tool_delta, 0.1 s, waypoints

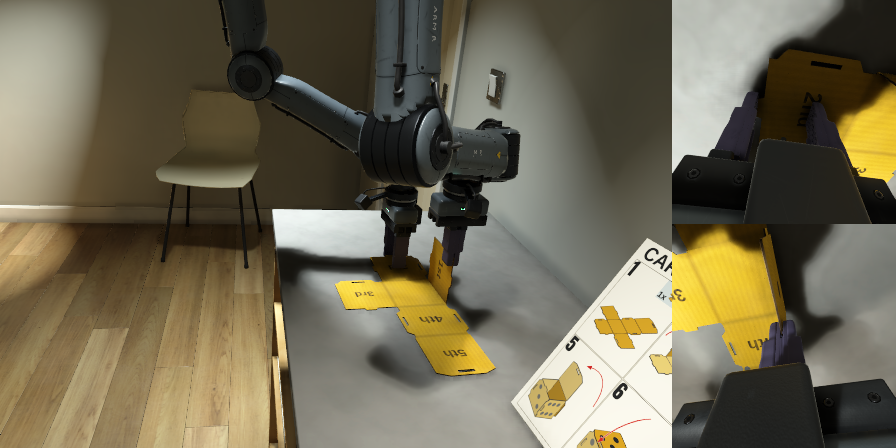R 248 457 967, 0 100 0, 98 0 21, 1. L 165 533 1115, 1 100 -4, 21 -4 -98, 51. Base. Camera 551, 3 39 92, 100 -7 0

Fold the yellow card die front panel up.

R500499504500500500499 L500512466500500500499 B500500500
